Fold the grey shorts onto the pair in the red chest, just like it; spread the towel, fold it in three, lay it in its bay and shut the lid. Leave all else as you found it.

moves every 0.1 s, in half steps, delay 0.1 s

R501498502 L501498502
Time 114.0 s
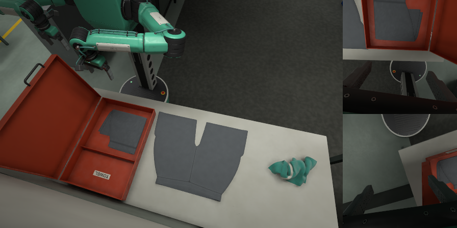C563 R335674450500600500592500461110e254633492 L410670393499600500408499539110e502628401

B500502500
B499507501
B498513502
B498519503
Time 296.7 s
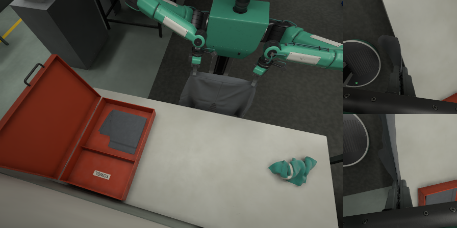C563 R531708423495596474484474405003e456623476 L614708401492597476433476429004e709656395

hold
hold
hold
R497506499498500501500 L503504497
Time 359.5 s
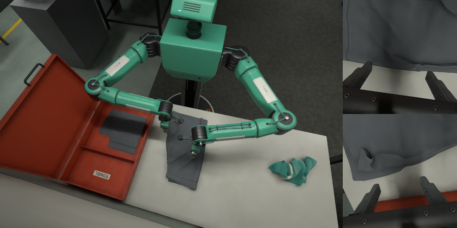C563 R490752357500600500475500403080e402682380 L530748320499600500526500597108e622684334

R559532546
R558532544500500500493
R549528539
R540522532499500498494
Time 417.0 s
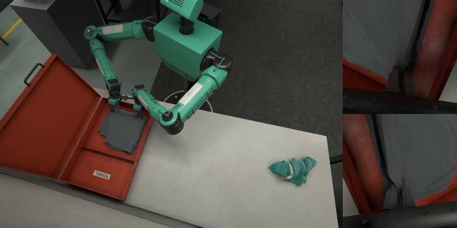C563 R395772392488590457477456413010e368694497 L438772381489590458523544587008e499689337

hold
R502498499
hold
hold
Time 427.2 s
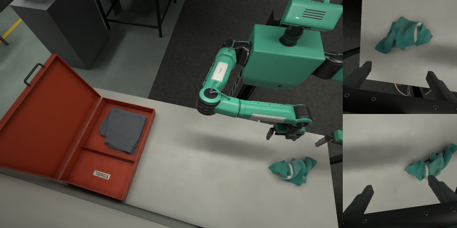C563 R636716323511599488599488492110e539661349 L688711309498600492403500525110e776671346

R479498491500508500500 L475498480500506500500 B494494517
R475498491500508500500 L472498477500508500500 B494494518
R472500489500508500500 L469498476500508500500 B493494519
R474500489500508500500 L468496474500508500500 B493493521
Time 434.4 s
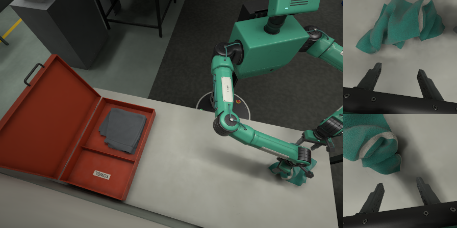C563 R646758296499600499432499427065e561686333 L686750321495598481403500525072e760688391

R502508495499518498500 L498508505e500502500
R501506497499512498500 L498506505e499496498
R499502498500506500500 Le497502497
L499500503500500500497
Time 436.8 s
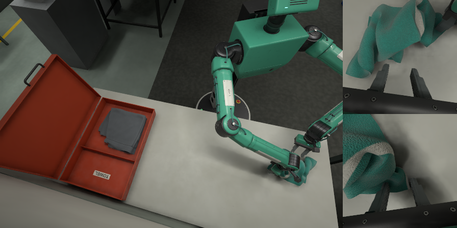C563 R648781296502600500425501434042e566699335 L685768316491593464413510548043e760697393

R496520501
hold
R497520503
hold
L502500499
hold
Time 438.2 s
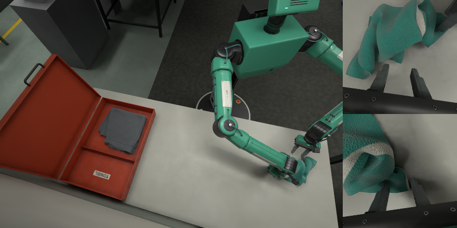C563 R648781296511599509427514433043e564701335 L686769315491593464413510547043e760697393

R497500503511498489500
R497498503508498493500
hold
hold
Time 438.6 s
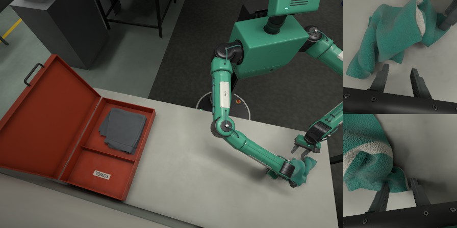C563 R647781296518597517429524433043e561704336 L686769315491593464412510547043e760697393

R499502503500500500494
L498498501
hold
hold
hold
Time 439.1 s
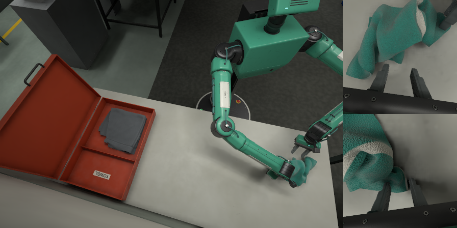C563 R647781296518597516429524433037e561704336 L686768315491593464413510547043e760697393

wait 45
R499502503500500500494
hold
hold
hold
R499500503500500500495
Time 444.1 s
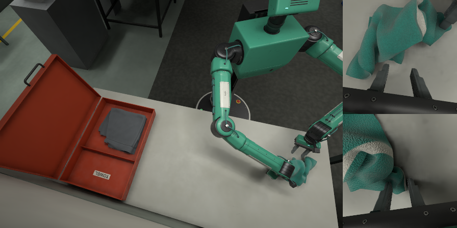C563 R647781296518597516429524433031e561704336 L686768315491593464413510547043e760697393

R499502503
R499500503500500500495
R499502503
R499500503500500500494
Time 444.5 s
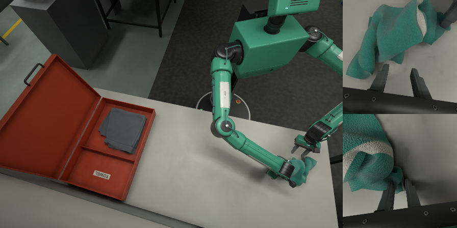C563 R647781296518597517429524433021e561704336 L686768315491593464413510547043e760697393

R499502503
R499502503500500500494
hold
R498504501500500500495
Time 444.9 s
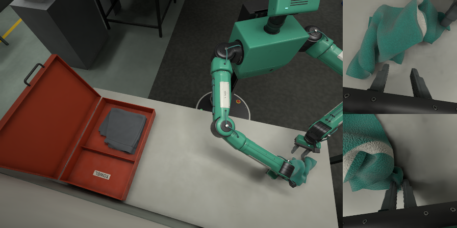C563 R647781296518597517430524433012e561704336 L686768315491593464413510547043e760697393

hold
R499504503500500500495
R499506503500500500495
hold
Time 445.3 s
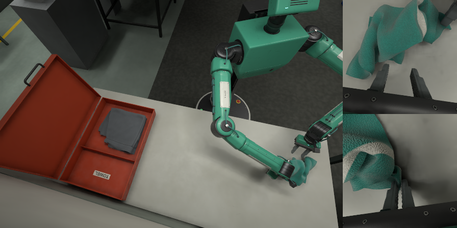C563 R648781296518597517430525433006e561704336 L686768315491593464413510547043e760697393

hold
R496502501 L499496503
R496496501 L500494504500502500503
R496486500499502503500 L498490507
R496474501 L497486510499502498500
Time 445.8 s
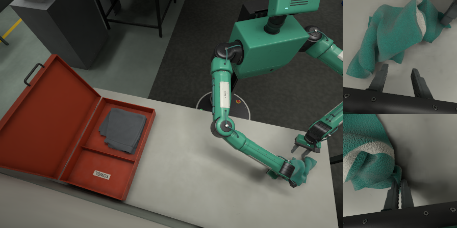C563 R647780296518597517429524434006e561704336 L686768316490593464413510548046e761696394

R498464501e500478496 L497484514
R497460499498500501500 L496484517
R497458499499498503500 L497482514502502499500
R497460499497498503500 L497482514502504499503
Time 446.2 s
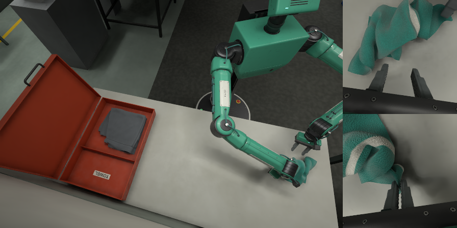C563 R647773296517597516429523433006e560700335 L685765318491593464413510549046e762695394

R497458497495498504500 L497482514
R494458496494496507500 L498484516501502497500
R493458494494496507500 L498482516
R493460494494496507500 L495482515500502500503
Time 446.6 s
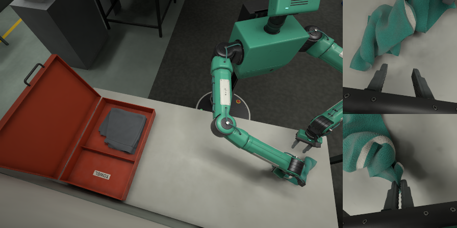C563 R646763294512598512430517431006e559693334 L685761321491593465415511551049e763693395

R493460492494496507500 L495482515500502500500
R493460492493496505500 L495482515501502497500
R490460491493496505500 L497482514501502497500
R487460490494496507500 L497482514500502500504
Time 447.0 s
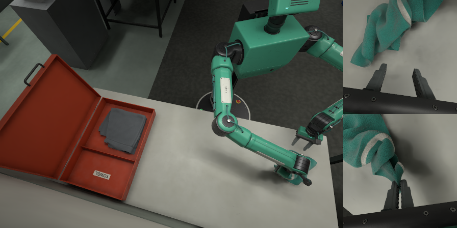C563 R644755292508599508432511428006e559687333 L684757324491594466416511552052e764691396

R489460489494494507500 L498482516500502500500
R491460488494494507500 L498482516501502497500
R489462489494496507500 L497482514501502497500
R489462487493496505500 L494484513
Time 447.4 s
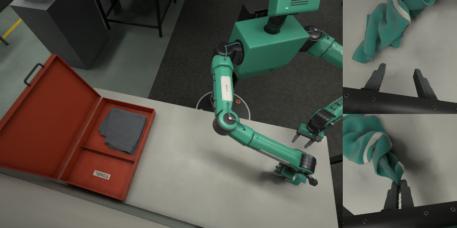C563 R643747290503600504434505425006e560683333 L683754327492594466416512553056e765690397

R489466489493496505500 L496486512500502500500
R490470491495498504500 L498488511500502500504
R493478494497498503500 L497490510502502499500e502490499
R494484496497498503500 L497492508e499490496
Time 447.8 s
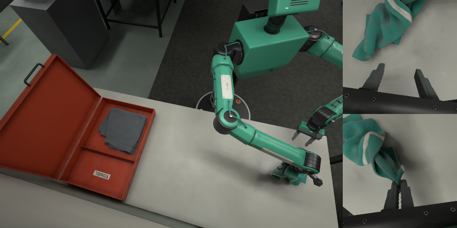C563 R641740287500600500435500424006e560678333 L683751329491594467417512555060e765687397

R497492497
hold
R499498503
hold
hold
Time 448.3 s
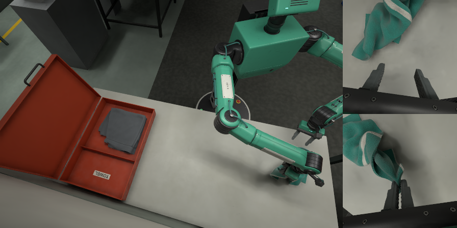C563 R640740287499600500436499423006e560677333 L683751330491594467417512555060e765687397

hold
L499498503
L497498503
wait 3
B500500497
B500499486
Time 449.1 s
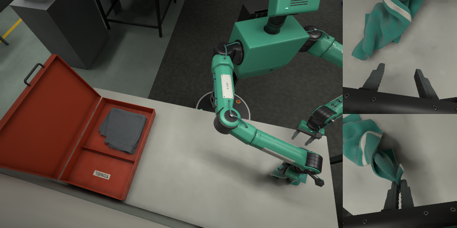C563 R640740287499600500436499423006e560677333 L682751330491594467417512555060e765687397

B499497471
R494498500499500498500 B499496458
L494496502 B498495446
B498494437
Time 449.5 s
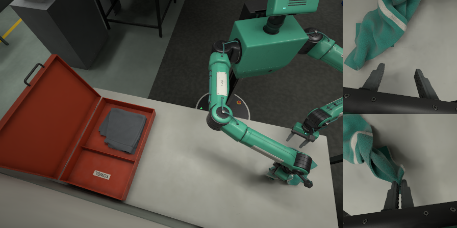C563 R621740286499600500428499430006e542677342 L667751325488594468423511563060e754687380

B498494432
B498494430
B498494431
B498495435
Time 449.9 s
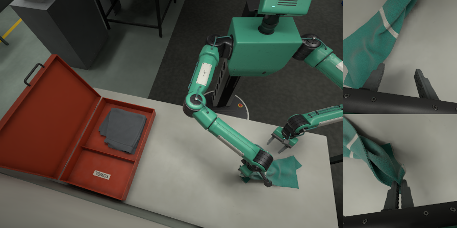C563 R586740290499600500417499444006e521677357 L639751319482594471436512576060e737687361

B498495444
B499496455
B499497469
B500499484
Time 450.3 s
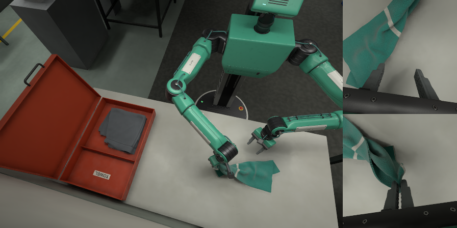C563 R552740300500600500408499460006e500677379 L609750320478594475451512586060e713687341

hold
hold
hold
hold
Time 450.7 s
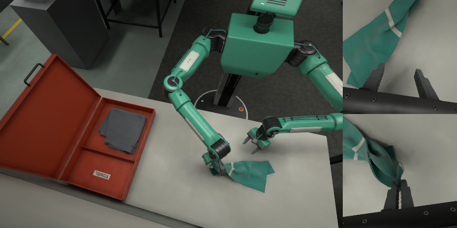C563 R550740301499600500408499462006e500677380 L607751319477594475453512587060e712687340

hold
hold
hold
hold
L513494495501498497500
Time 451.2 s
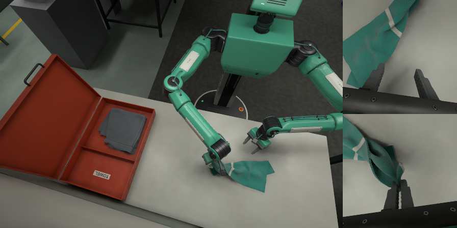C563 R550740301499600500408499462006e500677380 L607750320477594475452512587060e712687340

L527490487503498497500
L541484480504496494500
L556482474505494492500
L570476466507492491500
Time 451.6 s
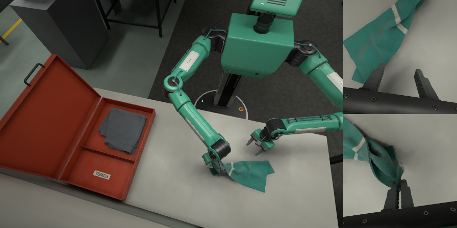C563 R550740301499600500408499462006e500677380 L614748316481595477451511586060e717684343

L582472457507490491500
L588470455508490488500e540476521
L585470458508490488500e530474516
L572474463506492489500
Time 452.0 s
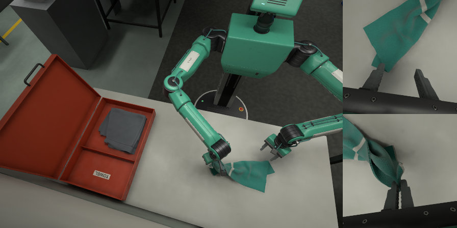C563 R550740301499600500408499462006e500677380 L630743308488598481446510584060e725681347

L561480470505494492500
L545484478506496493500
L531488486502496495500
L515492494
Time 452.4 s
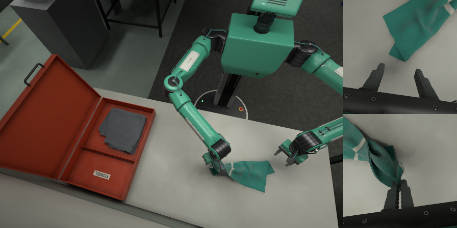C563 R550740301499600500408499462006e500677380 L644739301495599486443509582060e730678350

hold
hold
hold
hold
hold
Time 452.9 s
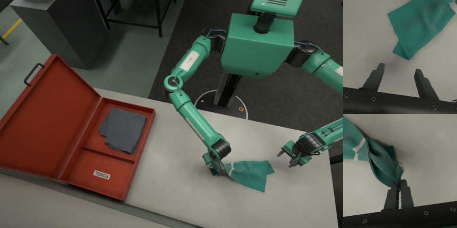C563 R550740301499600500408499462006e500677380 L646738300496599486442509581060e731678350

L496498501
hold
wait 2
L501500502502506499500
L501502502501512497497
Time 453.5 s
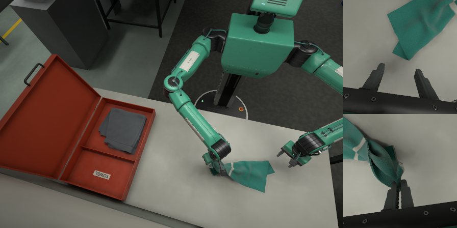C563 R550740301499600500408499462006e500677380 L646738299496599486442509581060e731678350

L500508500499516498500
L500512500501522497500
L502514499501528497500
L501516497501534497500
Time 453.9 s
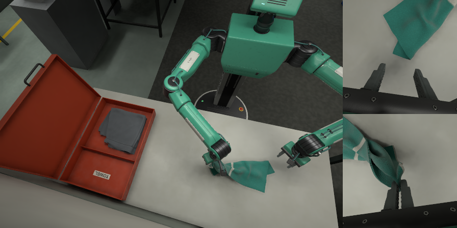C563 R550740301499600500408499462006e500677380 L646741299496599488455509589057e730679350

L502520499501536497500e494506496
L502520499501536497496e494504496
L501518497501536497500e494504496
L501518497501534497500
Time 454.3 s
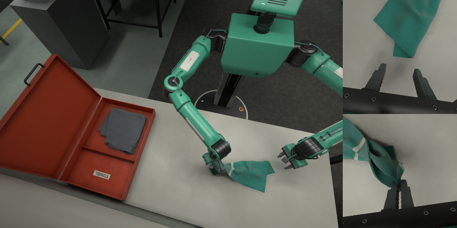C563 R550740301499600500408499462006e500677380 L647745298495599490478509597053e730680350

L502518499501534497500
L502518499501536497497
L502518499501536497500
L502518499501536497500
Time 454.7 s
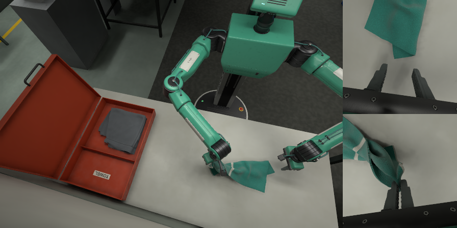C563 R550740301499600500408499462006e500677380 L647750297494600493509508599050e729682349

L504518499501536497500
L503518497500534496497
L501518497500534496500
L502520499501536497500
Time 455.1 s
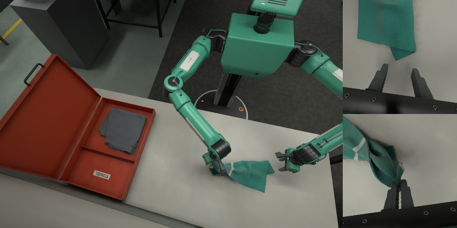C563 R550740301499600500408499462006e500677380 L648755296495600495535506593047e728684349

L502520499501536497500e489506494
L502518499501536497500e489502494
L502516499501536497500
L503518497501534497496
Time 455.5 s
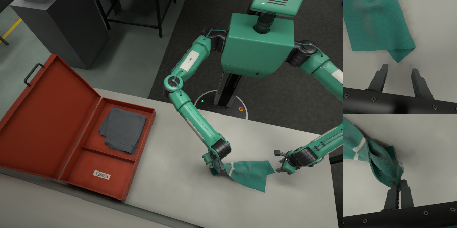C563 R550740301499600500408499462006e500677380 L649759295496600497560504580047e727685348

L503518497501534497500
L504518499501536497500
L504518499500536496500
L501518497500534496497
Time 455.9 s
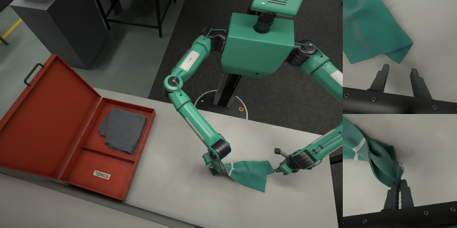C563 R550740301499600500408499462006e500677380 L650763294497600499577502563043e726687347

L501516497501530497500
L502512499501526497500
L501508502500520500500
L501504502500512500500
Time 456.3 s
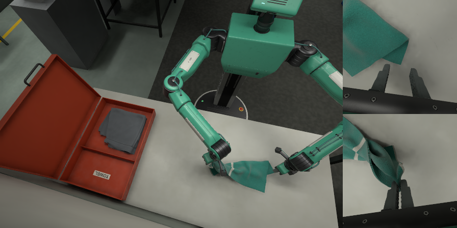C563 R550740301499600500408499462006e500677380 L650767293500600500590500543040e724688346

L501502502500506500500
hold
hold
hold
